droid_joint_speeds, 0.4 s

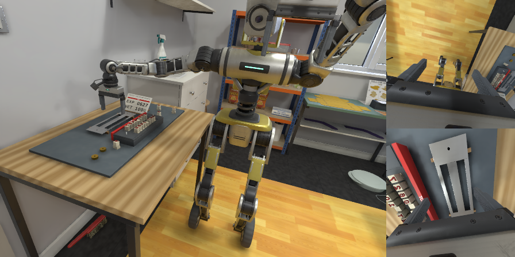R joints -48 61 58 90 -109 97 -24, 213 -625 101, 0 1 -100, 0 -100 -1, 106. L joints 141 11 -121 63 141 -101 42, 458 83 464, 0 0 -100, 0 -100 0, 110. Torso joints 405. Base. Camera 1000 20 491, -87 -24 -43, -31 95 9

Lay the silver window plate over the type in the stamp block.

[0.02, 0.04, -0.05, -0.17, 0.00, -0.07, -0.12, 0.04, 0.00, 0.00, 0.00, 0.00, 0.00, 0.00, 0.00, 0.00, 0.000, 0.000, 0.000, 0.000]
